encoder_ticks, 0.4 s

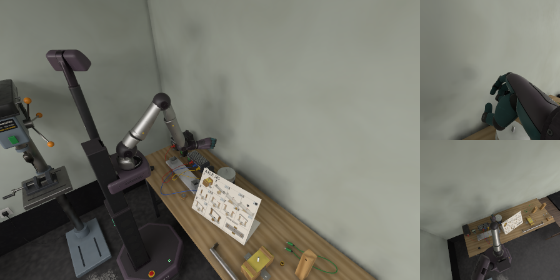R joints 13 45 2 120 7 -64 31, 613 -108 314, 75 10 -66, 55 -64 53, 11, tips 17 29 106, 17 65 108, 6 43 74, -10 40 66, -21 39 59. Torso joints 859. Base. Camera -166 -1105 1229, 50 65 -57, 78 -62 -3
2201,2564,2067,3417,2126,1319,2395,11,17,29,106,17,65,108,6,43,74,-10,40,66,-21,39,59,859,0,0,2048

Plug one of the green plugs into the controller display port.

2203,2564,2066,3416,2123,1320,2397,11,17,28,105,17,65,108,6,43,74,-10,40,66,-21,39,59,859,2,-66,2048
